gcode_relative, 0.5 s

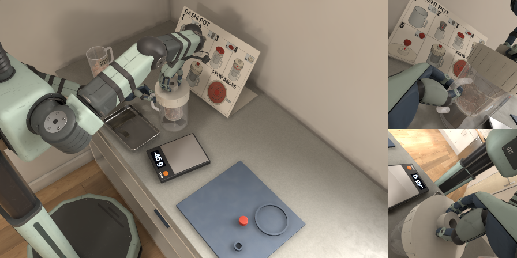R 517 -154 211, 1 -1 -100, -98 21 -1, 32, tips 13 16 105, 18 57 105, 4 64 105, -11 59 102. L 492 -69 103, 14 -98 -17, -99 -15 0, 0, tips 13 -38 103, 18 -41 105, 5 -38 101, -10 -45 100. Base. Camera -142 -815 1130, 47 40 -78, 65 -76 0

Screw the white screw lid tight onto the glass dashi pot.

T1 G91 G1 X0.4 Y3.5 Z-4.8 A0.5 B0.2 C-8.6 S16.5
T2 G91 G1 X-0.4 Y-1.0 Z0.4
